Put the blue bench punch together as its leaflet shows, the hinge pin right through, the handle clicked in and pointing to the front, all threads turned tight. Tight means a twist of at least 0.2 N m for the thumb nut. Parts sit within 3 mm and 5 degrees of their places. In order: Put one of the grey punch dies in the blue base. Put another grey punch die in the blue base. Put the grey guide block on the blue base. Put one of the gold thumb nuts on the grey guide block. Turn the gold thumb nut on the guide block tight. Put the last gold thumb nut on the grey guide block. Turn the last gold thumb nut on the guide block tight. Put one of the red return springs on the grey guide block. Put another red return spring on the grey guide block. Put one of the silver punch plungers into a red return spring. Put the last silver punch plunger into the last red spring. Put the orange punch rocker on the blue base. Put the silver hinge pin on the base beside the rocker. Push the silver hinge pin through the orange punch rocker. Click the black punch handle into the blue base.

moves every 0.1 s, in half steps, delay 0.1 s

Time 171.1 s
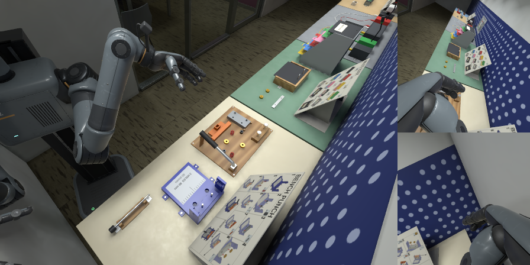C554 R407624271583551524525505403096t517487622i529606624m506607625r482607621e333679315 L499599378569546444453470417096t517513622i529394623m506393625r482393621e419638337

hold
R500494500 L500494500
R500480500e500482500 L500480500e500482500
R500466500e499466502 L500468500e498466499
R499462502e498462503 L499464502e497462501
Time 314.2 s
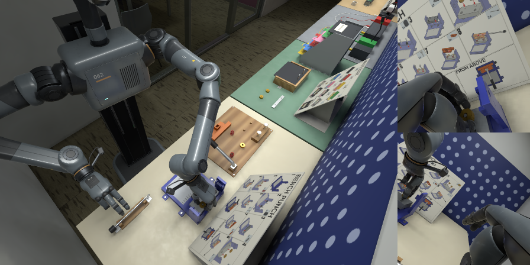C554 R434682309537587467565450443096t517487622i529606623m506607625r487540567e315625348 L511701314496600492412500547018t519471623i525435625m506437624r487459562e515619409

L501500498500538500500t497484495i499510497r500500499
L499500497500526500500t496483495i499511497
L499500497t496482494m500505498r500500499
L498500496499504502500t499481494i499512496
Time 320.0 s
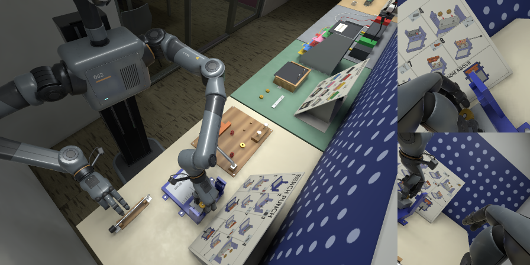C554 R434682309537587467565450442096t517487622i529606623m506607625r487540567e315625348 L511701314494600494429500570024t524472623i526431625m506434623r486457557e519619414

Lt492510500m500493501r500501505
Lt492510500m500498501r500501505
L499490504t493510501r500501505
L499464504r500501504
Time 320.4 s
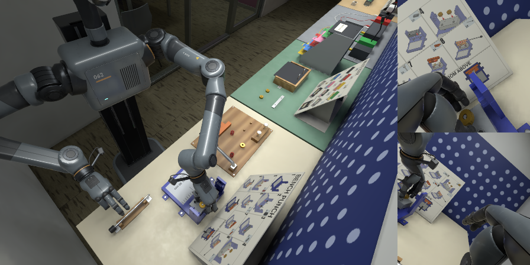C554 R434682309537587467565450442096t517487622i529606623m506607625r487540567e315625348 L511701314494600494429500570037t516480623i526427625m506427624r487459563e519619414

L508436510t501499500
L518422526501498498500t503496500
L533428548505498496500t503495500
L545446566508498496500
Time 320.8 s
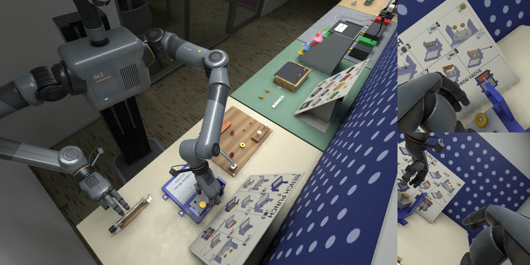C554 R434682309537587467565450443096t517487622i529606623m506607625r487540567e315625348 L514687318495600494428500570038t516482624i526427625m506427624r487460566e522612419

L554470578508496496500
L558486583508494496500
L559498584508496496500
L558506586508496496500
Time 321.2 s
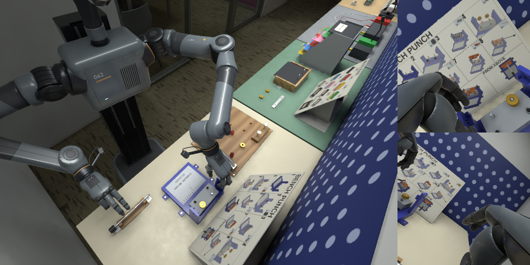C554 R434682309537587467565450443096t517487622i529606623m506607625r487540567e315625348 L526681335499600499426500568036t517479624i526427625m506427624r487460566e528605433

L557512585506496494500
L558514583506496494500
L558518583508496496500
L558522583509496494500
